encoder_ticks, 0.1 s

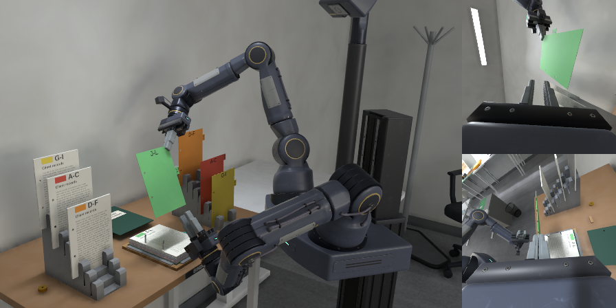R joints 9 14 -24 97 42 68 100, 471 -299 348, 38 66 -65, 57 -72 -40, 0. L joints 12 103 20 88 99 102 -121, 448 -91 180, 43 -55 71, 44 -56 -70, 18. Torso joints 576. Base. Camera 718 1175 746, -29 -92 -27, -95 29 4
2152,2210,1777,3150,2521,2826,3182,0,2186,3217,2275,3054,3176,3206,677,18,576,0,0,2048

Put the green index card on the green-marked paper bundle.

2165,2268,1786,3099,2564,2902,3244,0,2186,3217,2275,3054,3177,3206,675,18,576,0,0,2048
